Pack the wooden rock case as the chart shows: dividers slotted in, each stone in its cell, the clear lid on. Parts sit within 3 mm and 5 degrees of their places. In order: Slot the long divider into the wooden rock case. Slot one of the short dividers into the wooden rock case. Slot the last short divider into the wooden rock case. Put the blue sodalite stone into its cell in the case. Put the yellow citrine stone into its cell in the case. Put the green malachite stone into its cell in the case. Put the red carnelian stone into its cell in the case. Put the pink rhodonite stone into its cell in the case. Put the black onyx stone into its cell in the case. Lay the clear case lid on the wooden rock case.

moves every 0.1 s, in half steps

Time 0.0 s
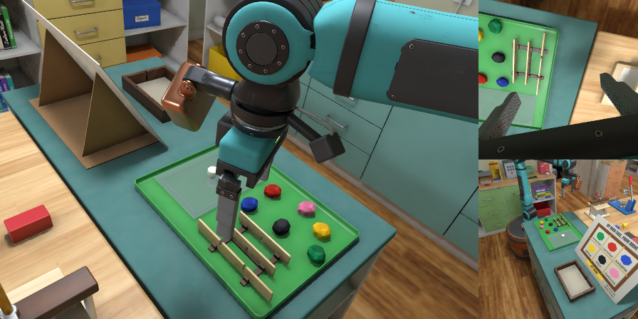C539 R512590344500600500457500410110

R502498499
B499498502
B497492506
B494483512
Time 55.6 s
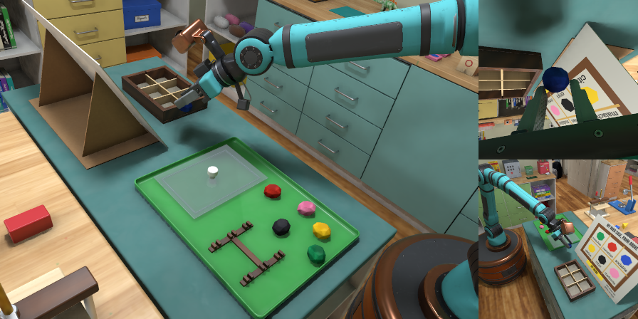C539 R478622460432570521470499405032

R413498629500546494500
R415498629498546493500
R415496629496544491500
R415496627496542491500
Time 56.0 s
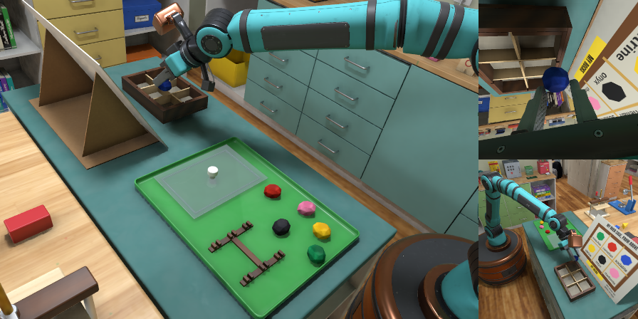C539 R465623480442574534448499414032

R416500624496538491500
R419508622496536493500
R426524612496532493500
R438538592495526494500
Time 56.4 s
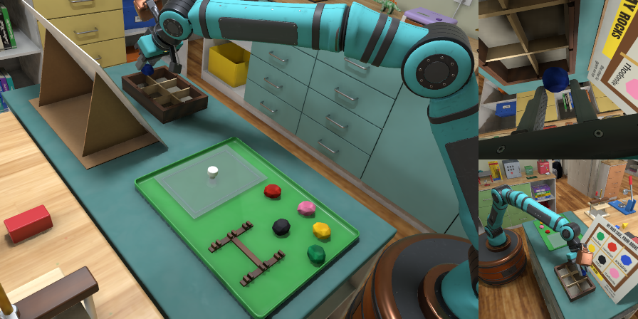C539 R449625504456579543429500429032

R460546559497518495500
R481542530499510498500
R495524509
hold
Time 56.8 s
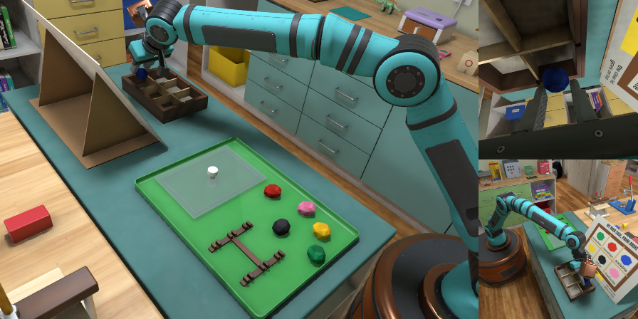C539 R445632510460580545425500434032

R502502499
hold
hold
R502510499
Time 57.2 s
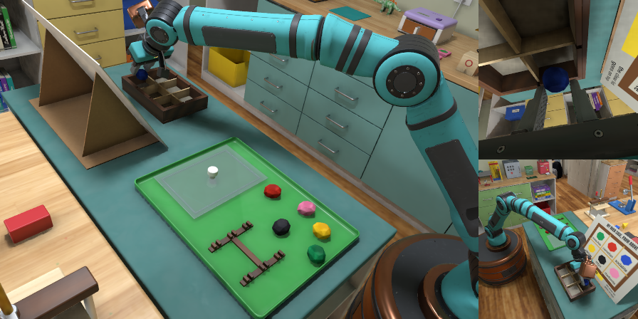C539 R446633510460580545425500434032

R502524499
R501538498
R501538498
R502532499
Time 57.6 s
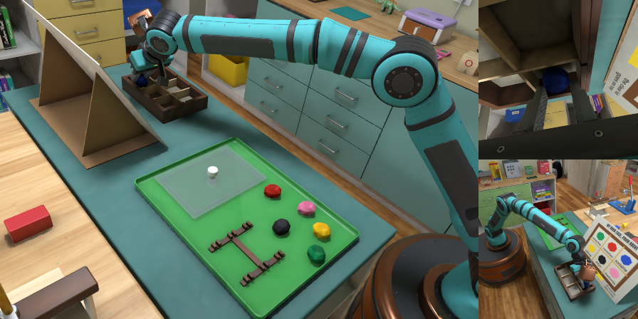C539 R445640510460580545425500434032

R502522499
hold
hold
hold
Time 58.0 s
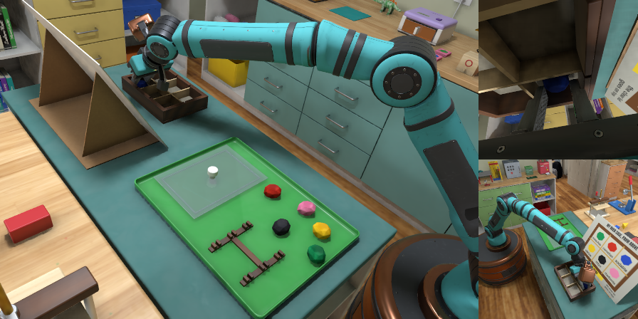C539 R445642510460580545425500434032

R502496499500502500510
R502496499500502500506
hold
hold
R502496499
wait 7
R502494499
hold
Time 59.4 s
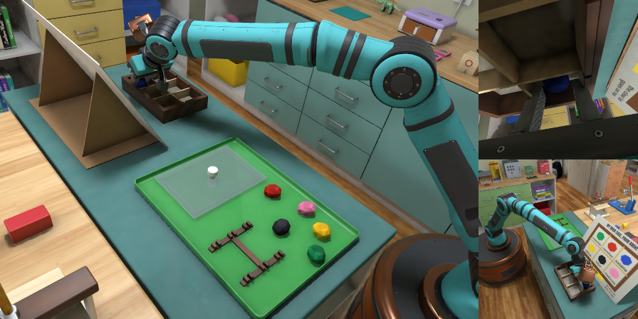C539 R445642510461580545424500435038

hold
R502478499
R505460497
R514430487501498502500
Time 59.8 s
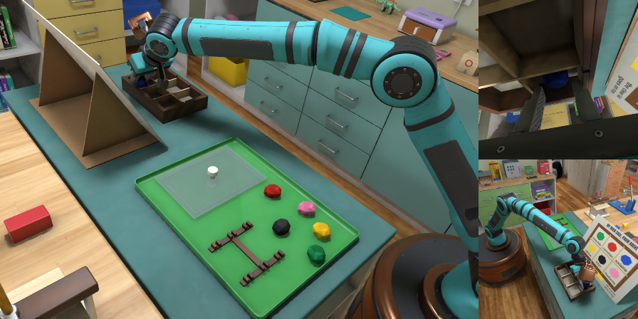C539 R446639510461580545424500435038

R527416472505498506500
R552422444508498509500
R576444418512500510500
R594470398513500512500
